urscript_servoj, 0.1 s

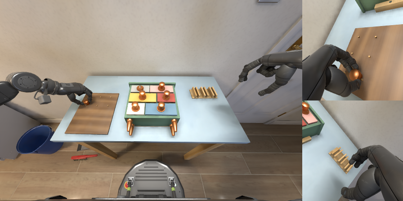R joints 147 88 -107 123 99 -81 19, 380 -344 230, 0 0 -100, 94 33 0, 55, tips 15 12 125, 24 81 125, 6 82 125, -10 40 66, -22 39 59. L joints 102 82 -102 106 105 -49 -28, 455 353 35, 0 0 -100, -70 71 0, 21, tips 15 -29 124, 24 -64 125, 6 -65 125, -10 -40 63, -21 -40 57. Torso joints 212. Base. Head 0 46. Camera 132 0 469, 60 0 -80, 0 -100 0
servoj([2.5631, 1.5364, -1.8622, 2.1516, 1.7210, -1.4214, 0.3241]) # right
rq_move(110) # right
set_thumb([0.015, 0.012, 0.125]) # right
set_index([0.024, 0.081, 0.125]) # right
set_middle([0.006, 0.082, 0.125]) # right
set_ring([-0.010, 0.040, 0.066]) # right
set_little([-0.022, 0.039, 0.059]) # right
servoj([1.7815, 1.4283, -1.7811, 1.8567, 1.8361, -0.8558, -0.4847]) # left
rq_move(200) # left
set_thumb([0.015, -0.029, 0.124]) # left
set_index([0.024, -0.064, 0.125]) # left
set_middle([0.006, -0.065, 0.125]) # left
set_ring([-0.010, -0.040, 0.063]) # left
set_little([-0.021, -0.040, 0.057]) # left
set_torso([0.212])
set_base([0.000, 0.000, 0.0000])
set_head([0.0010, 0.8004])

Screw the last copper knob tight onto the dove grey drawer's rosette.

set_thumb([0.015, 0.011, 0.125]) # right
set_little([-0.021, 0.039, 0.059]) # right
servoj([1.8016, 1.4315, -1.7597, 1.8612, 1.8406, -0.8927, -0.4703]) # left
rq_move(241) # left
set_thumb([0.016, -0.041, 0.121]) # left
set_index([0.023, -0.056, 0.123]) # left
set_middle([0.006, -0.059, 0.123]) # left
set_ring([-0.010, -0.040, 0.060]) # left
set_little([-0.020, -0.040, 0.056]) # left
